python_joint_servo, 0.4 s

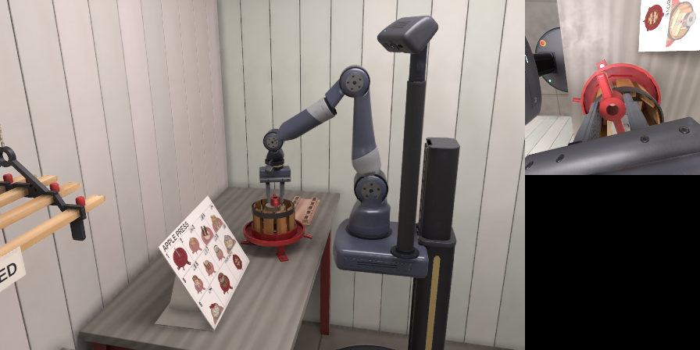R joints -5 15 106 1 58 -103, 397 26 229, 1 1 -100, 95 31 1, 36. Torso joints 577. Base. Camera 20 1513 817, 26 -92 -31, -96 -26 -3
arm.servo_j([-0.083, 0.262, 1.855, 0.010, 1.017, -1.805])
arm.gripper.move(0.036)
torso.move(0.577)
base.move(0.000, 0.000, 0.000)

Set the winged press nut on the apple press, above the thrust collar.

arm.servo_j([0.118, 0.303, 1.749, 0.000, 1.082, -1.818])
arm.gripper.move(0.023)
